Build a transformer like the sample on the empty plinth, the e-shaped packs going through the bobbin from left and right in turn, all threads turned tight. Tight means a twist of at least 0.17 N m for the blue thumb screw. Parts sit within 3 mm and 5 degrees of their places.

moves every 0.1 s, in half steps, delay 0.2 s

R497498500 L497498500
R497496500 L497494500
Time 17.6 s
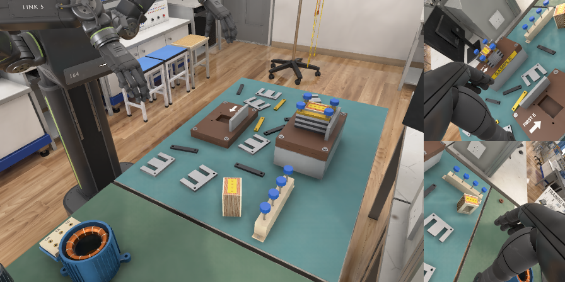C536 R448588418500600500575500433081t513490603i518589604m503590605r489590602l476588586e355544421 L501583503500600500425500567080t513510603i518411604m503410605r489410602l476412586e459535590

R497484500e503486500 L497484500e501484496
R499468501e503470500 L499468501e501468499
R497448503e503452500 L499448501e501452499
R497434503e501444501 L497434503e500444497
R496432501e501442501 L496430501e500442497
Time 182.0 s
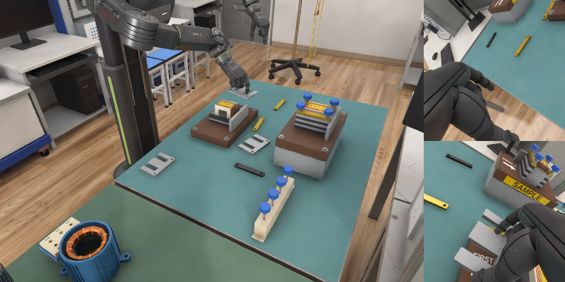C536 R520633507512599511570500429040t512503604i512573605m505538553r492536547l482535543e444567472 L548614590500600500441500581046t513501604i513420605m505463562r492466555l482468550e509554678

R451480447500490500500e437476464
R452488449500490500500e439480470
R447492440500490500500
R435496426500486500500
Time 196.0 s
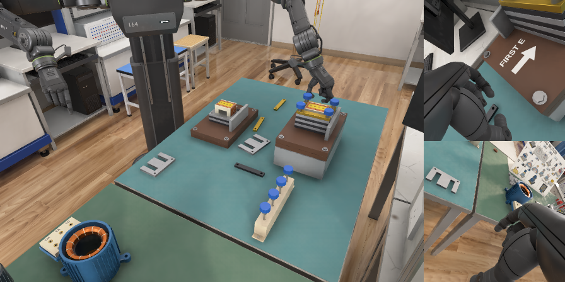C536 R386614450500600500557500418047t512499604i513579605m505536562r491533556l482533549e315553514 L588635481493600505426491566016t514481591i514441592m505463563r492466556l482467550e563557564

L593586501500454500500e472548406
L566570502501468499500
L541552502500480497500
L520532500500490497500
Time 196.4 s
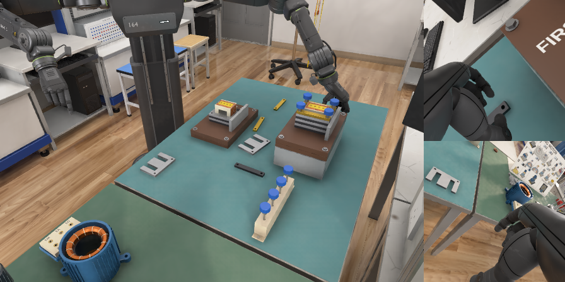C536 R386615449500600500557500418047t512499604i513579605m505536562r491533556l482533549e315553514 L603649481490599505411489545016t514481591i514441592m505463563r492466556l482467550e561562551

hold
hold
hold
hold
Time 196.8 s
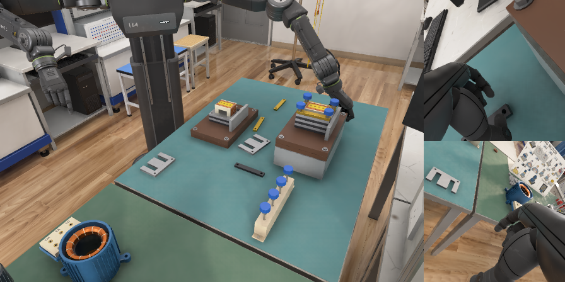C536 R386614449500600500557500418047t512499604i513579605m505536562r491533556l482533549e315554514 L607654481490599504408489539016t514481591i514441592m505463563r492466556l482467550e558567544

hold
hold
hold
L496498501
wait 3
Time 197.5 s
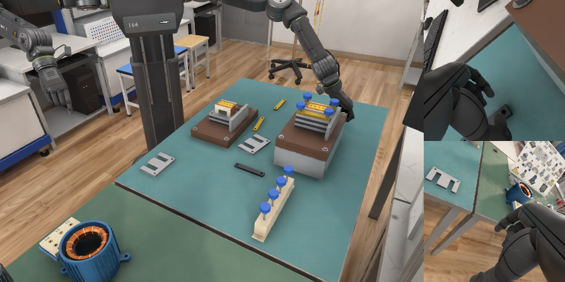C536 R386615449500600500557500418047t512499604i513579605m505536562r491533556l482533549e315554514 L607654481491599504408490539016t514481591i514441592m505463563r492466556l482467550e558568543

L499504501
L500512503
L500522503499502501500
L500526503
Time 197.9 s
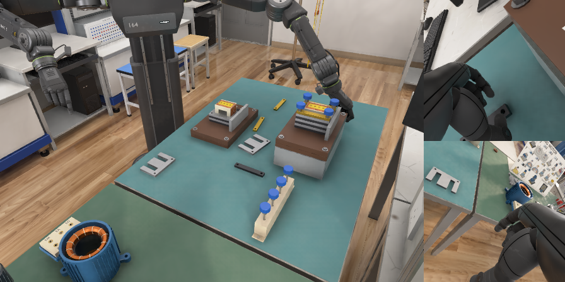C536 R386615449500600500557500418047t512499604i513579605m505536562r491533556l482533549e315554514 L607655481491599504408490539016t514481591i514441592m505463563r492466556l482467550e558568543

L500526503
L500522503
L499516501
L499508501
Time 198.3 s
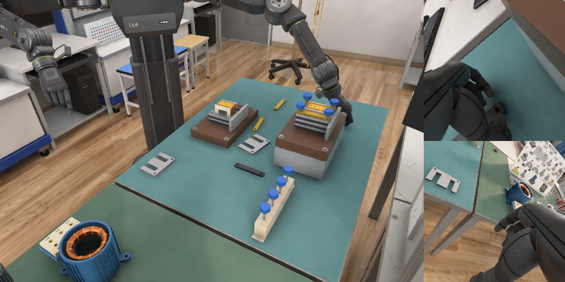C536 R386615449500600500557500418047t512499604i513579605m505536562r491533556l482533549e315554514 L607659481490599504409489540016t514481591i514441592m505463563r492466556l482467550e556570542

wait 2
Li499499501
hold
Lt500495500i500504501
hold
